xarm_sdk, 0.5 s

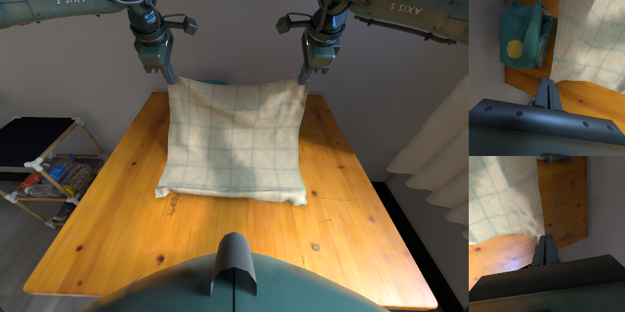R 625 -186 976, 38 0 -92, 92 -4 38, 2. L 635 173 973, 37 -2 -93, -93 4 -37, 2. Base. Head 0 46. Camera 110 0 1209, 70 0 -72, 0 -100 0
right.set_servo_cartesian([624.8, -186.4, 976.2, 157.5, -0.6, 87.9])
right.set_gripper_position(13)
left.set_servo_cartesian([635.1, 173.4, 973.1, -158.1, -0.2, -92.3])
left.set_gripper_position(14)
base.move(0.0, 0.0, 0.0)
head.move(-0.1, 45.9)

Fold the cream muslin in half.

right.set_servo_cartesian([659.5, -188.7, 973.9, 150.7, -0.4, 87.9])
right.set_gripper_position(21)
left.set_servo_cartesian([671.4, 184.5, 970.5, -151.3, -0.4, -92.1])
left.set_gripper_position(22)
base.move(-0.1, 0.2, 0.0)
